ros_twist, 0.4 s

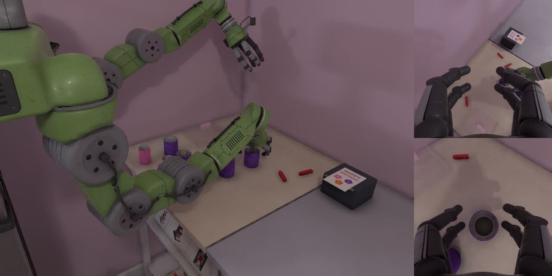R 704 11 66, 45 45 -77, 70 -71 0, 73, tips 18 -44 147, 18 44 147, -18 44 146, -18 -44 146. L 789 118 345, 37 -53 -76, -82 -57 0, 45, tips 18 31 146, 18 -31 147, -18 -31 146, -18 31 146. Base. Camera -31 -724 654, 51 72 -47, 81 -58 1

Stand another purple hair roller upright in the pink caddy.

right_twist: {linear: {x: 0.000, y: 0.000, z: -0.001}, angular: {x: 0.00, y: 0.00, z: 0.00}}
right_gripper: {position: 0.060}
right_thumb: {thumb_x: 0.000, thumb_y: 0.014, thumb_z: 0.000}
right_index: {index_x: 0.000, index_y: -0.015, index_z: 0.000}
right_middle: {middle_x: 0.000, middle_y: -0.016, middle_z: 0.000}
right_ring: {ring_x: 0.000, ring_y: 0.016, ring_z: 0.000}
left_twist: {linear: {x: 0.000, y: 0.000, z: 0.000}, angular: {x: 0.00, y: 0.00, z: 0.00}}
left_gripper: {position: 0.045}
left_thumb: {thumb_x: 0.000, thumb_y: 0.000, thumb_z: 0.000}
left_index: {index_x: 0.000, index_y: 0.000, index_z: 0.000}
left_middle: {middle_x: 0.000, middle_y: 0.000, middle_z: 0.000}
left_ring: {ring_x: 0.000, ring_y: 0.000, ring_z: 0.000}
cmd_vel: {linear: {x: 0.000, y: 0.000}, angular: {z: 0.000}}
